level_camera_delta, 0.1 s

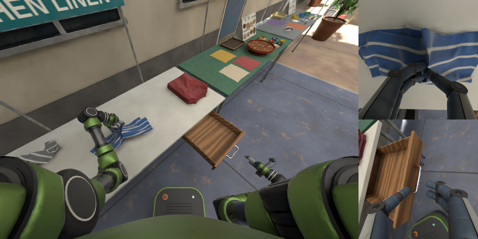R 465 799 235, -8 73 68, 76 48 -43, 32, tips 0 -25 145, 12 23 147, -12 24 146. L -431 732 422, -1 100 -1, 79 2 62, 0, tips 0 18 142, 12 6 143, -12 7 143. Base. Head 0 55. Camera 1620, 0 82 57, 100 0 0

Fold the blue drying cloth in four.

R500500500500500500501t500500500i500500500m500500500 L500473500501500499501t500475488i500517489m500516489 B500500500 E500499
